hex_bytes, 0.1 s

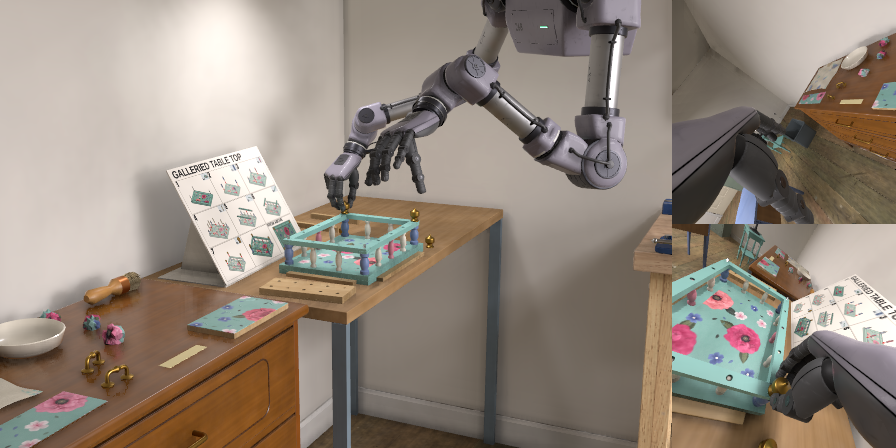R 20 494 2327, 2 100 1, -67 2 -74, 18, tips 15 30 124, 22 64 125, 5 63 125, -12 42 57, -27 39 52. L 107 289 1540, -4 94 -35, 77 26 59, 96, tips 15 12 123, 26 -105 124, 5 -106 125, -16 -106 122, -40 -102 103. Base. Camera 604, 0 23 97, 100 1 0

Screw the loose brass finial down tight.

8018027FA7FA8019F6F69800800800800800800800800800800800800800800800800800800800800800000800800800800800800800800800800800800800800800800800800
